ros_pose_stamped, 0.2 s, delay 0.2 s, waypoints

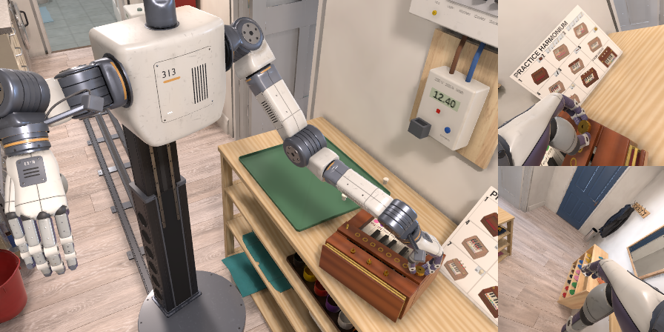R 389 -411 577, 0 0 -100, 94 -34 0, 96, tips 15 -12 123, 21 106 124, 4 106 125, -13 107 122, -28 104 102. L 681 338 142, 0 0 -100, -57 -82 0, 20, tips 15 -28 124, 24 -63 125, 6 -63 125, -10 -43 56, -22 -42 51. Base. Camera 905 -492 1056, -59 53 -61, 66 75 0
right_pose: {position: {x: 0.3894, y: -0.4105, z: 0.5772}, orientation: {x: -0.819, y: -0.574, z: 0.000, w: 0.000}}
right_gripper: {position: 0.0960}
right_thumb: {thumb_x: 0.0150, thumb_y: -0.0121, thumb_z: 0.1231}
right_index: {index_x: 0.0211, index_y: 0.1057, index_z: 0.1242}
right_middle: {middle_x: 0.0040, middle_y: 0.1063, middle_z: 0.1253}
right_ring: {ring_x: -0.0125, ring_y: 0.1067, ring_z: 0.1216}
right_little: {little_x: -0.0281, little_y: 0.1044, little_z: 0.1022}
left_pose: {position: {x: 0.6808, y: 0.3381, z: 0.1416}, orientation: {x: -0.954, y: 0.299, z: 0.001, w: 0.001}}
left_gripper: {position: 0.0196}
left_thumb: {thumb_x: 0.0147, thumb_y: -0.0283, thumb_z: 0.1242}
left_index: {index_x: 0.0241, index_y: -0.0628, index_z: 0.1254}
left_middle: {middle_x: 0.0063, middle_y: -0.0632, middle_z: 0.1249}
left_ring: {ring_x: -0.0099, ring_y: -0.0426, ring_z: 0.0561}
left_little: {little_x: -0.0220, little_y: -0.0415, little_z: 0.0513}
base: {forward: 0.0000, left: 0.0000, turn_left: 0.000}

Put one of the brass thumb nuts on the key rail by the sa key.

right_pose: {position: {x: 0.3903, y: -0.4105, z: 0.5776}, orientation: {x: -0.816, y: -0.578, z: 0.002, w: 0.000}}
right_thumb: {thumb_x: 0.0149, thumb_y: -0.0120, thumb_z: 0.1231}
left_pose: {position: {x: 0.6812, y: 0.3381, z: 0.1418}, orientation: {x: -0.956, y: 0.294, z: 0.002, w: 0.002}}
left_gripper: {position: 0.0208}
left_thumb: {thumb_x: 0.0152, thumb_y: -0.0267, thumb_z: 0.1243}
left_index: {index_x: 0.0242, index_y: -0.0640, index_z: 0.1254}
left_middle: {middle_x: 0.0065, middle_y: -0.0646, middle_z: 0.1253}
left_ring: {ring_x: -0.0107, ring_y: -0.0434, ring_z: 0.0553}
left_little: {little_x: -0.0213, little_y: -0.0407, little_z: 0.0520}
